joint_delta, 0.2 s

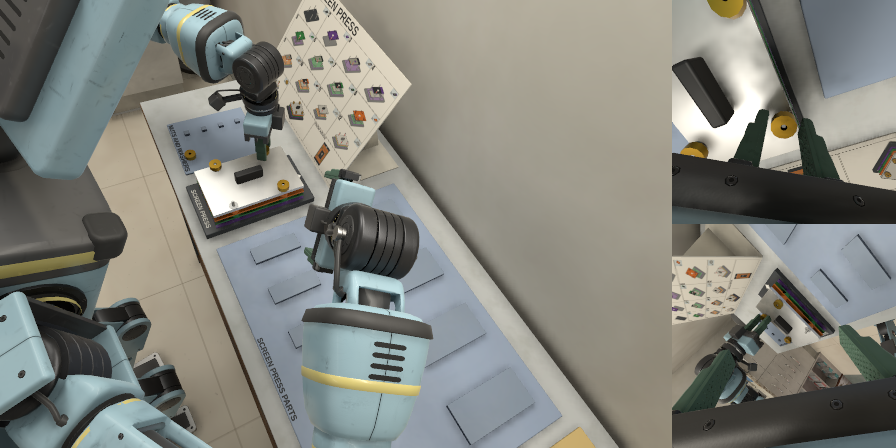R joints 133 71 -80 116 -57 69 90, 459 -225 1100, 20 66 -73, -60 -50 -62, 110. L joints 122 23 -91 92 93 -90 -154, 528 80 923, 1 -1 -100, 67 74 0, 32. Torso joints 379. Base. Camera 219 -501 1631, 39 39 -83, 81 -58 10

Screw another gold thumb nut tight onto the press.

L507499491500504505776500 B500500500
